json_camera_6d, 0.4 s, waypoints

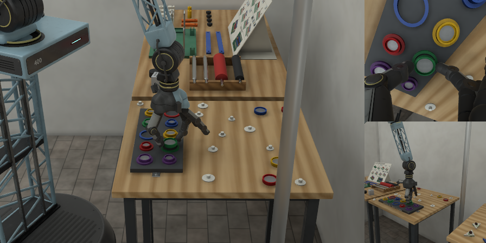R -39 51 1714, 0 87 49, 87 -24 42, 42, tips 0 -34 176, 30 116 164, 0 31 178, -30 116 164. Camera 934, 0 -87 -49
{"arm": {"position": [-0.039, 0.051, 1.714], "rotation": [-0.489, -0.426, 0.761, 0.872, -0.243, 0.424], "gripper": 0.042, "thumb": [0.000, -0.034, 0.176], "index": [0.030, 0.116, 0.164], "middle": [0.000, 0.031, 0.178], "ring": [-0.030, 0.116, 0.164]}}

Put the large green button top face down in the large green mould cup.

{"arm": {"position": [-0.039, 0.058, 1.718], "rotation": [-0.486, -0.428, 0.762, 0.874, -0.237, 0.424], "gripper": 0.027, "thumb": [0.000, -0.032, 0.176], "index": [0.030, 0.116, 0.164], "middle": [0.000, 0.029, 0.177], "ring": [-0.030, 0.116, 0.164]}}
